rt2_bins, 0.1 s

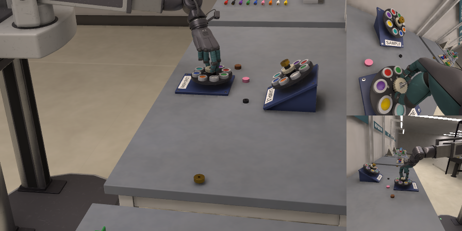R 670 14 73, 0 0 -100, 55 -84 0, 37, tips 15 18 122, 24 70 123, 6 70 123, -8 29 68, -17 31 61. Base. Camera 969 -1817 831, -21 87 -45, 98 20 -7

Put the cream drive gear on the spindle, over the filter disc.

0 128 128 128 128 128 129 194 128 126 128 128 130 128 128 129 128 128 128 128 128 128 128 128 128 128
